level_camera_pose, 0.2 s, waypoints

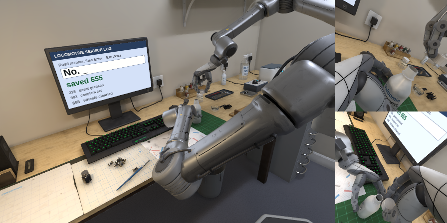R 154 321 886, 0 100 0, -96 0 29, 20, tips 15 31 134, 26 67 136, 6 67 135, -11 46 60. L 119 441 877, 81 42 40, 44 0 -90, 71, tips 12 -8 134, 25 -95 135, 7 -95 135, -11 -96 131. Camera 505, -3 44 90, 100 8 0
R539580471500600500404500529020t500500500i500500500m500500500r500500500 L530610469581542540544500410071t500500500i500500500m500500500r500500500

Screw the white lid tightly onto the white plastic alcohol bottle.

R539580471500600500404500529005t497512497i499495499m500493498r500499501 L530610469581542540544500410069t501498500i500502500m500502500r500502500
